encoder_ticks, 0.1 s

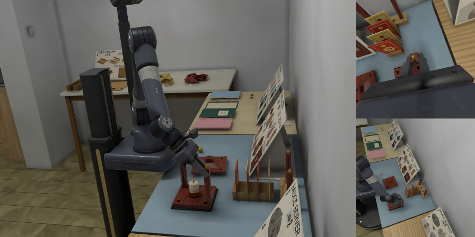R joints 58 31 109 -114 -37 -115, 393 -296 160, 64 2 -77, 4 -100 1, 19. Torso joints 528. Base. Camera 695 -1394 777, -31 89 -34, 95 30 -10
2705,2405,3287,754,1626,745,19,528,0,0,2048

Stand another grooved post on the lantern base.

2713,2386,3325,773,1628,712,0,528,0,0,2048
